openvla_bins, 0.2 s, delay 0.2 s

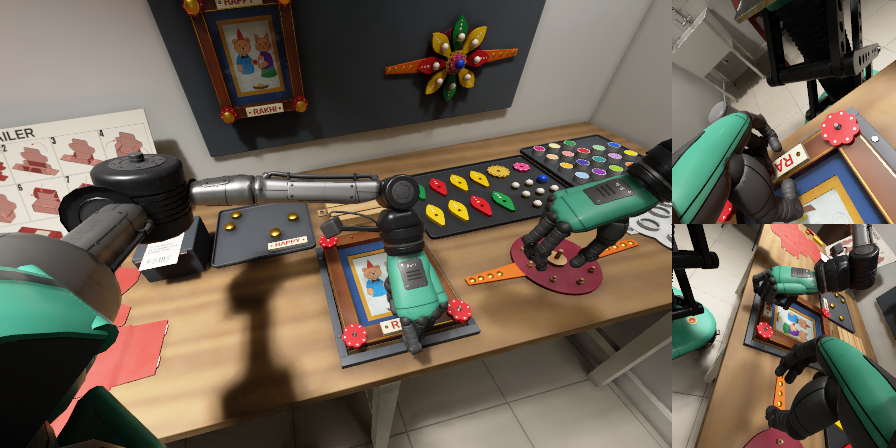R 338 55 438, 7 74 67, -99 -1 12, 35, tips 15 22 124, 24 72 125, 7 72 125, -10 40 66, -21 39 60. L 107 169 473, 7 74 67, -20 -65 73, 21, tips 17 -22 107, 17 -72 107, 6 -44 71, -10 -40 63, -21 -40 57. Base. Head 30 35. Camera 481, -7 -74 -67

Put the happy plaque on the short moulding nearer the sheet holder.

128 128 128 128 128 128 94 128 128 128 128 128 128 128 128 128 128 128 128 128 128 128 127 122 122 128 128 128 57 128 128 128 128 128 128 128 128 128 128 128 128 128 128 128 128 128 128 128 128
